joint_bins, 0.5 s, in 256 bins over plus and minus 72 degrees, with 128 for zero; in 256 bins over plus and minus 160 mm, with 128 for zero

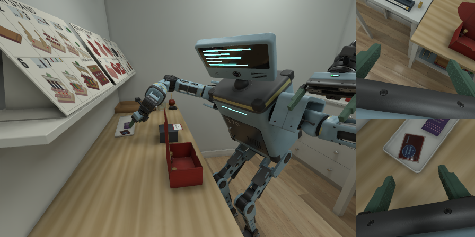R joints 145 43 -117 97 -116 94 109, 616 -381 100, 31 -61 -73, -85 -52 7, 72. L joints 48 88 65 140 -66 110 49, 285 375 338, 74 0 -67, -4 -100 -5, 110. Torso joints 302. Base. Camera 812 566 478, -44 -83 -35, -88 47 -1

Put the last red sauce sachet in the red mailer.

119 118 127 86 129 123 129 167 128 127 128 128 128 128 128 255 129 128 128 128
